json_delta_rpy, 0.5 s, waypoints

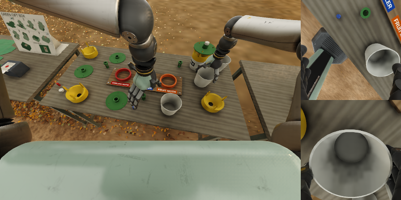R 631 -396 98, 0 0 -100, 82 58 0, 126, tips 0 -75 144, 23 62 147, 0 70 146, -23 61 146. L 384 17 227, 0 0 -100, 64 -77 0, 126, tips 0 84 140, 23 -81 142, 0 -81 142, -23 -81 142. Base. Head 0 60. Camera 122 -2 626, 50 0 -87, 0 -100 0

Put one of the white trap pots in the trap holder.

{"right": {"position": {"x": 1.5, "y": 81.4, "z": 48.2}, "rotation": {"roll": 0.1, "pitch": 0.0, "yaw": 3.8}, "grip": 0.87, "thumb": {"thumb_x": 0.0, "thumb_y": 10.4, "thumb_z": 3.5}, "index": {"index_x": 0.0, "index_y": -6.2, "index_z": 1.6}, "middle": {"middle_x": 0.0, "middle_y": -7.6, "middle_z": 2.5}, "ring": {"ring_x": 0.0, "ring_y": -8.6, "ring_z": 1.5}}, "left": {"position": {"x": -0.2, "y": 0.7, "z": 0.1}, "rotation": {"roll": 0.0, "pitch": 0.0, "yaw": -0.1}, "thumb": {"thumb_x": 0.0, "thumb_y": -0.5, "thumb_z": 0.0}, "index": {"index_x": 0.0, "index_y": -0.9, "index_z": 0.1}, "middle": {"middle_x": 0.0, "middle_y": -0.9, "middle_z": 0.1}, "ring": {"ring_x": 0.0, "ring_y": -0.9, "ring_z": 0.1}}, "base": {"forward": -0.1, "left": 0.2, "turn_left": 0.0}}
